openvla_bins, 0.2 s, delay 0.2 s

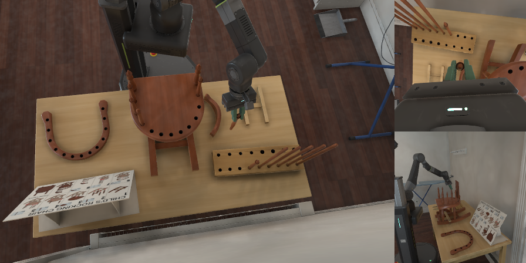R 151 -54 1053, 7 62 78, -94 31 -17, 18. Base. Camera 1303, 7 -31 -95

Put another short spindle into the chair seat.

102 108 111 128 130 132 0 128 128 128
